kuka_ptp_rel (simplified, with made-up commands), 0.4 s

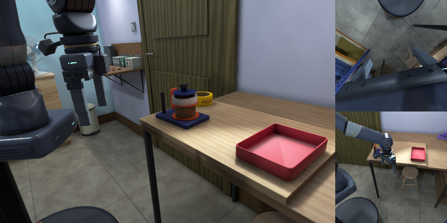R joints 35 24 93 0 63 -35, 393 -233 996, 0 0 -100, 0 100 0, 110. Torso joints 500. Base. Camera 557 -665 1134, -1 94 -34, 100 -2 -8

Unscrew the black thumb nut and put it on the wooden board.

SET_base({forward 84.5, left -85.4, turn_left 11.01})
